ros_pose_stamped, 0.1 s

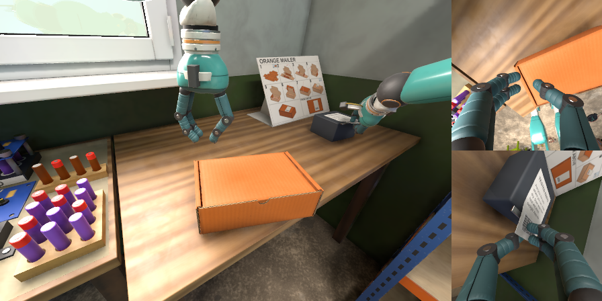R 760 -454 83, 73 -32 -60, 56 -23 80, 1, tips 0 -9 145, 12 8 147, -12 10 146. L 520 42 152, 3 3 -100, -29 -96 -4, 19, tips 0 19 145, 12 -18 147, -12 -17 147. Base. Head 0 31. Camera 196 0 307, 86 0 -51, 0 -100 0
right_pose: {position: {x: 0.7599, y: -0.4545, z: 0.0826}, orientation: {x: 0.748, y: 0.493, z: 0.240, w: 0.374}}
right_gripper: {position: 0.0008}
right_thumb: {thumb_x: 0.0000, thumb_y: -0.0092, thumb_z: 0.1448}
right_index: {index_x: 0.0115, index_y: 0.0078, index_z: 0.1466}
right_middle: {middle_x: -0.0115, middle_y: 0.0095, middle_z: 0.1464}
left_pose: {position: {x: 0.5202, y: 0.0422, z: 0.1519}, orientation: {x: -0.989, y: 0.144, z: -0.015, w: 0.017}}
left_gripper: {position: 0.0194}
left_thumb: {thumb_x: 0.0000, thumb_y: 0.0188, thumb_z: 0.1454}
left_index: {index_x: 0.0115, index_y: -0.0180, index_z: 0.1467}
left_middle: {middle_x: -0.0115, middle_y: -0.0173, middle_z: 0.1467}
base: {forward: 0.0000, left: 0.0000, turn_left: 0.000}
head: {pan: -0.002, tilt: 0.541}

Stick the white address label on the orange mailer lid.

right_pose: {position: {x: 0.7574, y: -0.4534, z: 0.0952}, orientation: {x: 0.749, y: 0.493, z: 0.239, w: 0.372}}
right_gripper: {position: 0.0000}
right_thumb: {thumb_x: 0.0000, thumb_y: -0.0014, thumb_z: 0.1413}
right_index: {index_x: 0.0115, index_y: 0.0008, index_z: 0.1439}
right_middle: {middle_x: -0.0115, middle_y: 0.0028, middle_z: 0.1442}
left_pose: {position: {x: 0.5205, y: 0.0417, z: 0.1521}, orientation: {x: -0.989, y: 0.144, z: -0.015, w: 0.017}}
left_gripper: {position: 0.0198}
left_thumb: {thumb_x: 0.0000, thumb_y: 0.0197, thumb_z: 0.1452}
left_index: {index_x: 0.0115, index_y: -0.0175, index_z: 0.1470}
left_middle: {middle_x: -0.0115, middle_y: -0.0177, middle_z: 0.1468}
base: {forward: 0.0001, left: 0.0002, turn_left: 0.000}
head: {pan: -0.003, tilt: 0.541}
